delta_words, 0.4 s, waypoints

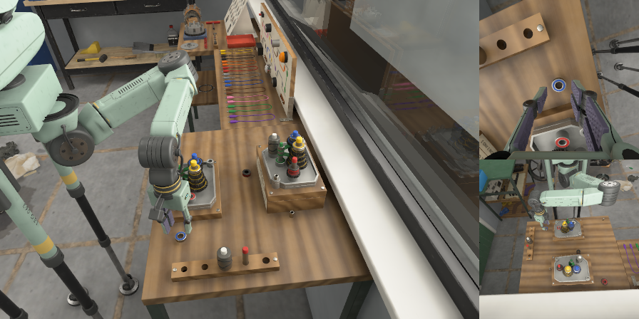R -183 655 515, 0 100 0, -97 0 25, 43. Base. Camera 708, -2 65 76, 100 3 0

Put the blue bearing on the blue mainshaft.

R left 1 down 30 near 1
